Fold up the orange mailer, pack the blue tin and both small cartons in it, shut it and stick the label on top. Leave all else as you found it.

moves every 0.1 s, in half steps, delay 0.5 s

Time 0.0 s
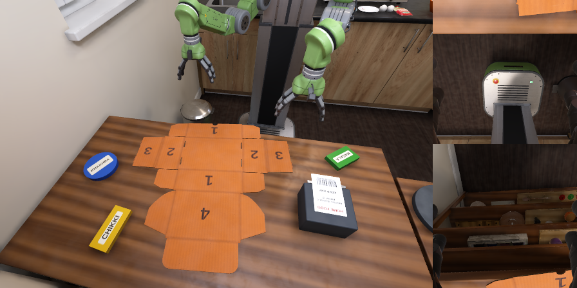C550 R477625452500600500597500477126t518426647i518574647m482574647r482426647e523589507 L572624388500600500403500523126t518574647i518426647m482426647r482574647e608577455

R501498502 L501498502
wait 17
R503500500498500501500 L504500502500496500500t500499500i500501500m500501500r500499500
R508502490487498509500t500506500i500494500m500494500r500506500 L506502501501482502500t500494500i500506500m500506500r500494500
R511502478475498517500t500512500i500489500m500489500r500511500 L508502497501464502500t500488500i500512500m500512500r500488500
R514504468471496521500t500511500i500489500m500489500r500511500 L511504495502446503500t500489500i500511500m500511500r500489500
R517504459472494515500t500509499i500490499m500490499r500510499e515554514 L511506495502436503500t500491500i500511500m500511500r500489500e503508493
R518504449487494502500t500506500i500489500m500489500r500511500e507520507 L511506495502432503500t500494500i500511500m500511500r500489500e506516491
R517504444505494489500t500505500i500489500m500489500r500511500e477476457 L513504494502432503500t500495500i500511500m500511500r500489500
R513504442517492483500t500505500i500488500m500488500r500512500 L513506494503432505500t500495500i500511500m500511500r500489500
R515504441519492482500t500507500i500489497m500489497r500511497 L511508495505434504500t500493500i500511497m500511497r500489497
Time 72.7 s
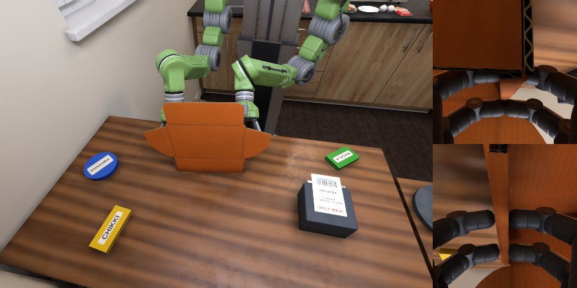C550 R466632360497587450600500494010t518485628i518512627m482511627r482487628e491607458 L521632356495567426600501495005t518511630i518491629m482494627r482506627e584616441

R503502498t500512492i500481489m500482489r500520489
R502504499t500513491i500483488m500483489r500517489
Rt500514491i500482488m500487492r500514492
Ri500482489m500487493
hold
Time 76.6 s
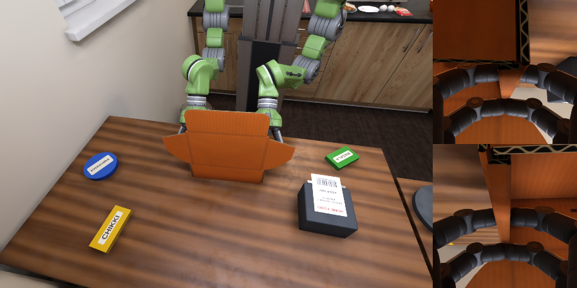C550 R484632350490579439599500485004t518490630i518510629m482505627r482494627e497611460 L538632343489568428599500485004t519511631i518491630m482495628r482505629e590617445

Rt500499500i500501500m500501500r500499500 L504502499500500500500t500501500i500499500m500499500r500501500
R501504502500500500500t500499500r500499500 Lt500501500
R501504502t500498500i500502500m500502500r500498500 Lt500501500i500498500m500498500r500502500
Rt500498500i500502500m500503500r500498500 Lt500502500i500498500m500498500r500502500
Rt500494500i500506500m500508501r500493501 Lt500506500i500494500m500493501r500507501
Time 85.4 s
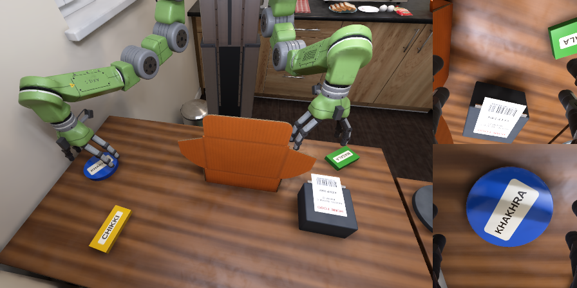C550 R396634350500600500598500481126t519426647i518574647m482574646r482426646e437586415 L574617349502599485600499509120t519568646i518432647m482432647r482568647e565591427

hold
hold
hold
hold
R506522501t500501500i500499500m500499500r500502500
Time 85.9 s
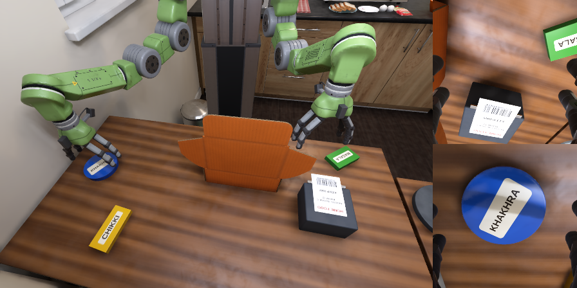C550 R397633351500600500598500481126t519426647i518574647m482574646r482426646e437586416 L575617349501599484600500509120t519568646i518432647m482432647r482568647e565591426

R506548501t500505500i500495500m500495500r500505500
R506558501m500495500r500505500
R503546500t500504500i500496500m500495500r500505500
R501526502t500501500i500500499m500499500r500501500
Rt500504501i500492502m500492502r500509502
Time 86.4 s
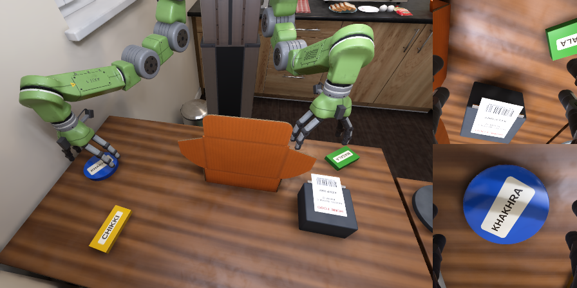C550 R397634351500600500598500481126t519426647i518574647m482574647r482426646e437587416 L575617349502599484600500509120t519568646i518432647m482432647r482568647e565591427

Rt500500499i500499500m500499500r500501500
Rt500501500i500496501m500496501r500504501
Rt500508502i500488502m500488502r500512502
Rt500504500i500498499m500498499r500502499
Rt500503499i500500498m500500498r500495498
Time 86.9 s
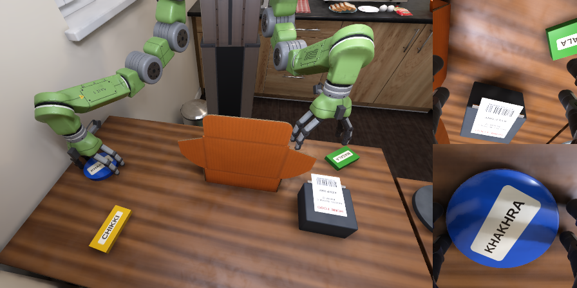C550 R398645351500600500598500481120t519432647i518568647m482567647r482433647e437592416 L575617349502599485600500509120t519568646i518432647m482432647r482568647e565591427

Rt500501498i500506498m500506498
Rt500503499
Rt500504500
Rt500505500
Rt500505501i500490502m500490502r500510502
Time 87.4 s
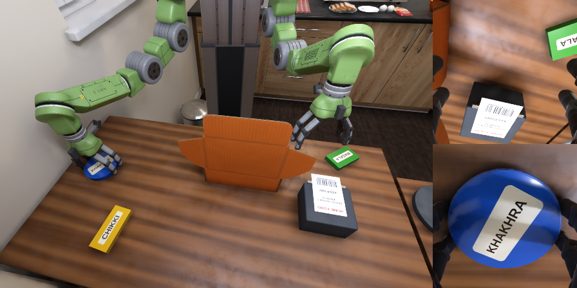C550 R398645351500600500598500481105t519439648i518560648m482560648r482440648e438592416 L575617349502599485600500509120t519568646i518432647m482432647r482568647e565591426

Rt500512502i500478503m500478503r500522503
Rt500518501i500468502m500468502r500532502
Rt500520500i500473501m500472501
hold
R501500502
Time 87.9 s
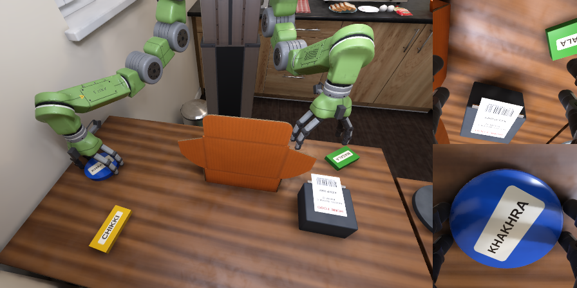C550 R398645351500600500598500481105t519443646i518564647m482565647r482435646e438592416 L575617349502599485600500509120t519568646i518432647m482432647r482568647e565591426

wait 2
R501470502
R502436503
R510398508
R524382513
R540380518
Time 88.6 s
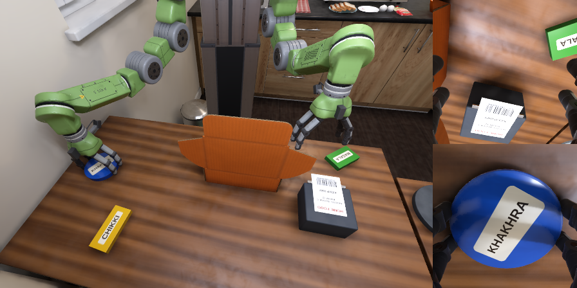C550 R398645351499600500598501481098t519444647i518558648m482559648r482443648e438592416 L575617349502599485600500509120t519568646i518432647m482432647r482568647e565591426

R552396522
R562434525499500498500
R566468524496500498500e535486536
R577492526492500499500e543510548
R590496527486500500500e549532556 Le500498497
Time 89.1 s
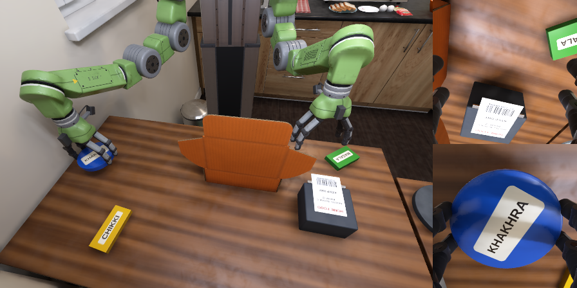C550 R401625352499600499598501481098t519444647i518558648m482559648r482443648e439581417 L575617349502599485600500509120t519568646i518432647m482432647r482568647e565591427

R607500530480500502500
R615498532472498502500
R621498530471498501500
R625500525476500497500
R626500516487500495500
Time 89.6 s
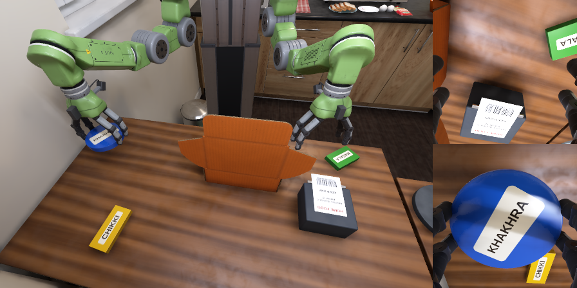C550 R418613358499600494598500481098t519444647i518558648m482559648r482443648e450581428 L575617349502599485600500509120t519568646i518432647m482432647r482568647e565591427

R626500509499498491500
R622500500507498493500
R618498490513500494500
R613500484515500497500
R607500479516500498500
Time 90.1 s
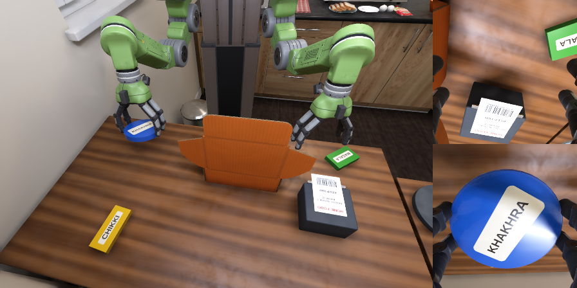C550 R448613364498596473598497481098t519444647i518558648m482559648r482443648e461595445 L575617349502599485600500509120t519568646i518432647m482432647r482568647e565591426

R605504475514500500500
R605506472512500499500e539472444
R606510470512498499500e545472442
R606512467512498499500
R604514464512500499500
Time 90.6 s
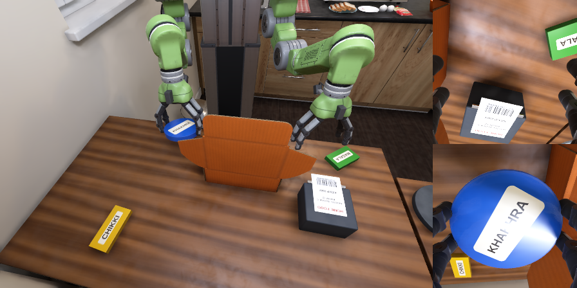C550 R478614362501598481598495481098t519444647i518558648m482559648r482443648e467591438 L575617349502599485600500509120t519568646i518432647m482432647r482568647e565591426

R597514461512500499500
R584512463509500499500
R566510468506500498500
R538504481
hold
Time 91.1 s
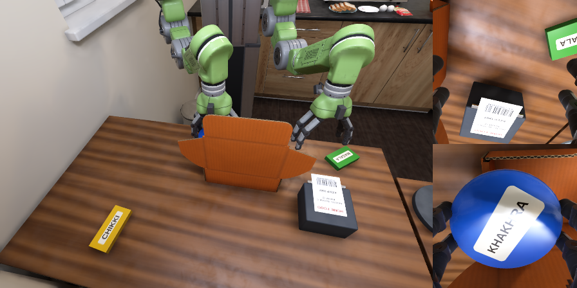C550 R505617354500600493598499481098t519444647i518558648m482559648r482443648e479584422 L575617349502599484600500509120t519568646i518432647m482432647r482568647e565591427

R500496503499500498500
hold
Ri501475500m501474500r501526500
hold
hold
